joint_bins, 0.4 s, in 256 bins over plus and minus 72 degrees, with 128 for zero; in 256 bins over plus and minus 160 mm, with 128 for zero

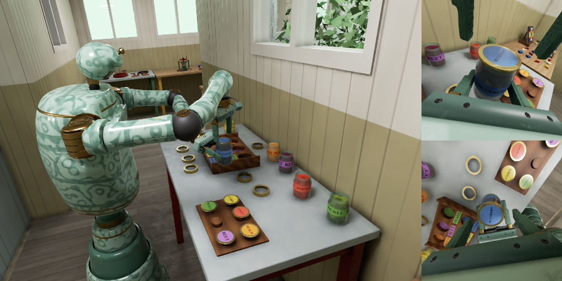R joints 99 15 -78 78 -137 130 -121, 520 -58 255, 0 0 -100, -68 -73 0, 88. L joints 88 26 -106 113 13 -52 -75, 521 -56 172, 69 -64 -34, -68 -73 0, 67. Torso joints 354. Base. Camera 337 -1038 662, 12 91 -40, 99 -16 -6

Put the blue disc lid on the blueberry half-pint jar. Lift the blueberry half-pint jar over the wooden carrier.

130 128 128 127 129 129 127 205 128 128 128 128 128 128 128 128 128 128 128 128
